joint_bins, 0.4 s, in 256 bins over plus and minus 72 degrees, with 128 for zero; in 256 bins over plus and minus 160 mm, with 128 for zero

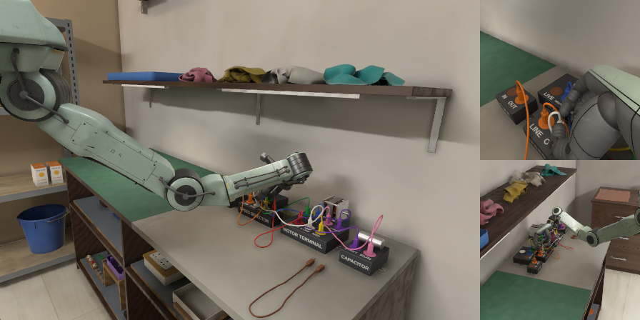R joints 27 47 58 53 -103 -29, 705 -107 73, -28 54 -79, 88 48 2, 4, tips 23 40 128, 24 73 131, 8 52 90, -13 49 80. Torso joints 501. Base. Camera -25 -810 468, 65 72 -25, 75 -66 3

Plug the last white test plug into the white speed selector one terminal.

128 128 128 128 128 128 0 128 131 128 129 125 128 128 128 128 128 128 128 128 128 128 128
